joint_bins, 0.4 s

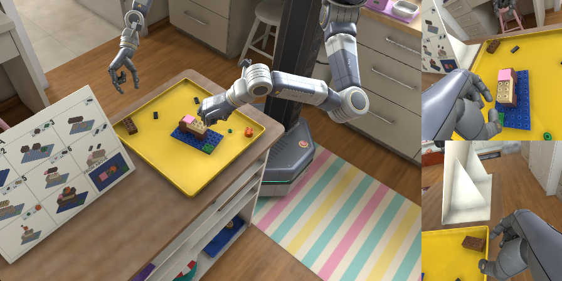R joints 55 100 -124 83 -4 6 166, 618 -242 106, 19 70 -69, 96 -27 -1, 24, tips 15 20 125, 15 74 126, 7 44 74, -10 41 66, -22 39 59. L joints 39 64 -67 88 74 -73 -8, 532 79 114, -9 -8 -99, -66 75 -1, 4, tips 18 -33 106, 18 -61 108, 7 -43 74, -10 -41 65, -22 -40 59. Torso joints 430. Base. Camera 1109 572 916, -49 -42 -77, -68 73 3

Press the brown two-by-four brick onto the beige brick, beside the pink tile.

67 120 99 86 141 113 140 62 128 128 128 128 128 128 128 128 128 128 128 128 128 128 128 160 117 135 150 126 120 173 10 128 128 128 128 128 128 128 128 128 128 128 128 128 128 128 127 128 128 128
